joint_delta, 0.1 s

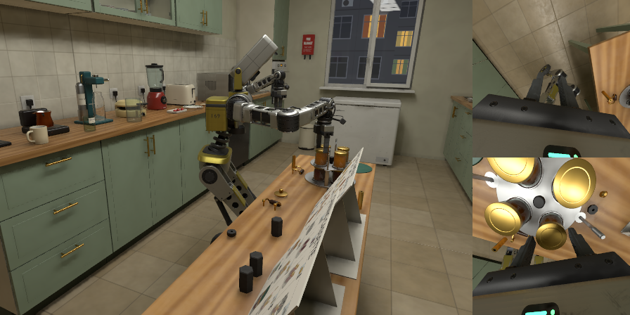R joints 86 45 -79 100 89 -99 39, 456 -203 169, 0 0 -100, 26 -97 0, 66. L joints 88 95 -58 125 -71 114 69, 268 389 273, 0 0 -100, 57 -82 0, 30. Torso joints 332. Base. Camera 166 -1697 557, -8 96 -29, 100 8 1

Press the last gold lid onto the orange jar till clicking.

R511498508497509486500500 L500499500500500500500500 B500500500
